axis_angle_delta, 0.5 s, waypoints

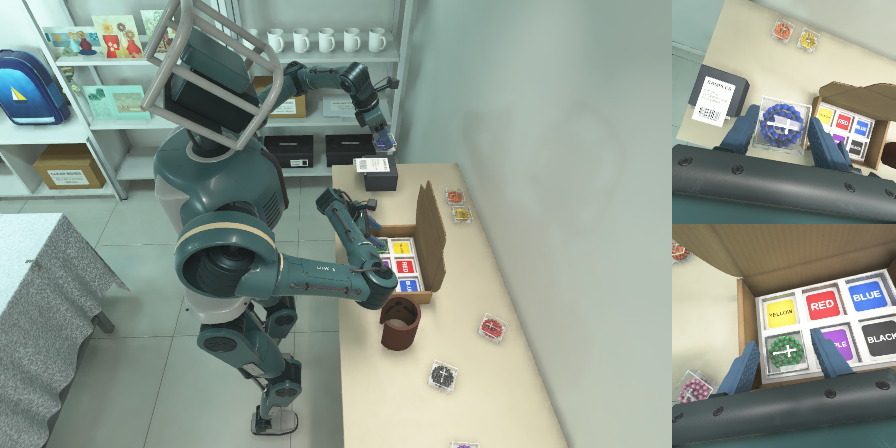R 419 67 76, 69 -4 -72, -7 -100 -1, 61. L 459 242 299, 47 -2 -88, 0 -100 3, 57. Base. Camera 183 -682 960, 10 67 -73, 99 -14 0

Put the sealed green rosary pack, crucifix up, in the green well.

right position: 3.0 -11.0 5.7; rotation: 0.55 -0.53 0.65 25.4; gripper: 6.9
left position: -1.6 -7.0 -11.2; rotation: -0.87 0.48 -0.10 5.0; gripper: 4.7
base: 0.0 0.0 0.0
